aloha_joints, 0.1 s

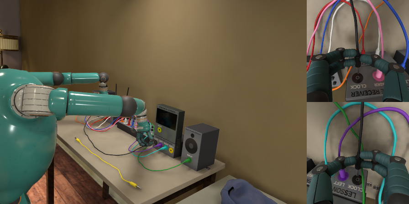R joints 87 37 -82 66 75 -84 -45, 591 -188 30, 13 -25 -96, -5 96 -26, 6, tips 0 -11 128, 12 11 129, -12 12 130. L joints 79 54 -58 69 77 -93 -64, 590 309 115, 9 8 -99, 7 99 9, 5, tips 0 12 129, 12 -10 129, -12 -11 130. Torso joints 485. Base. Camera -207 -1089 554, 66 72 -22, 75 -65 9
[1.380, 0.942, -1.011, 1.203, 1.341, -1.623, -1.123, 0.04, 0.000, 0.012, 0.129, 0.012, -0.010, 0.129, -0.012, -0.011, 0.130, 1.514, 0.647, -1.423, 1.153, 1.310, -1.460, -0.789, 0.04, 0.000, -0.011, 0.128, 0.012, 0.011, 0.129, -0.012, 0.012, 0.130, 0.485, 0.000, 0.000, 0.000]

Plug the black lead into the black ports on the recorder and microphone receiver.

[1.383, 0.940, -1.011, 1.197, 1.342, -1.623, -1.135, 0.00, 0.000, -0.004, 0.117, 0.012, 0.002, 0.122, -0.012, 0.004, 0.122, 1.518, 0.642, -1.426, 1.143, 1.307, -1.462, -0.802, 0.00, 0.000, 0.004, 0.117, 0.012, -0.001, 0.122, -0.012, -0.003, 0.121, 0.485, 0.000, 0.000, 0.000]
